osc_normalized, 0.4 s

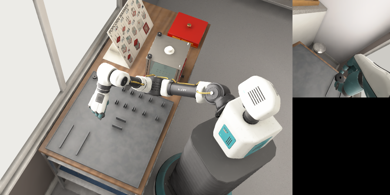R 510 -381 298, 2 0 -100, 73 69 2, 11, tips 15 28 124, 15 64 125, 7 45 63, -10 43 56, -22 42 51. Base. Camera 726 259 1583, -30 -42 -86, -88 47 8

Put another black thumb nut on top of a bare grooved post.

[-0.021, 0.052, 0.078, -0.008, -0.009, 0.103, 1.00, 0.000, 0.000, 0.000, 0.000, 0.000, 0.000, 0.000, 0.000, 0.000, 0.000, 0.000, 0.000, 0.000, 0.000, 0.000, -0.001, 0.000, -0.001]
